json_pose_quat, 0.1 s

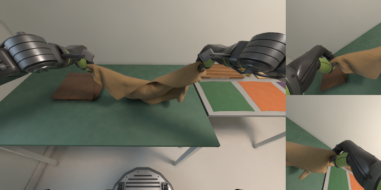R 488 -240 1052, 35 0 -94, 94 1 35, 3, tips 16 45 122, 21 64 125, 4 61 126, -13 57 122, -28 59 110. L 491 222 1049, 35 0 -94, -94 -1 -35, 1, tips 18 -41 123, 22 -59 127, 4 -55 126, -13 -48 122, -28 -49 109. Base. Head 0 48. Camera 101 0 1312, 67 0 -74, 0 -100 0
{"right": {"position": [0.488, -0.240, 1.052], "rotation": [0.127, 0.694, 0.698, 0.125], "gripper": 0.003, "thumb": [0.016, 0.045, 0.122], "index": [0.021, 0.064, 0.125], "middle": [0.004, 0.061, 0.126], "ring": [-0.013, 0.057, 0.122], "little": [-0.028, 0.059, 0.110]}, "left": {"position": [0.491, 0.222, 1.049], "rotation": [0.126, -0.700, 0.691, -0.125], "gripper": 0.001, "thumb": [0.018, -0.041, 0.123], "index": [0.022, -0.059, 0.127], "middle": [0.004, -0.055, 0.126], "ring": [-0.013, -0.048, 0.122], "little": [-0.028, -0.049, 0.109]}, "base": [0.000, 0.000, 0.000], "head": [-0.001, 0.839]}

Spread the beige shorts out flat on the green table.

{"right": {"position": [0.488, -0.243, 1.060], "rotation": [0.134, 0.699, 0.691, 0.130], "gripper": 0.000, "thumb": [0.019, 0.069, 0.109], "index": [0.021, 0.049, 0.120], "middle": [0.004, 0.051, 0.121], "ring": [-0.013, 0.057, 0.121]}, "left": {"position": [0.490, 0.222, 1.061], "rotation": [0.134, -0.696, 0.693, -0.135], "gripper": 0.000, "thumb": [0.019, -0.067, 0.110], "index": [0.020, -0.037, 0.118], "middle": [0.005, -0.046, 0.122]}}
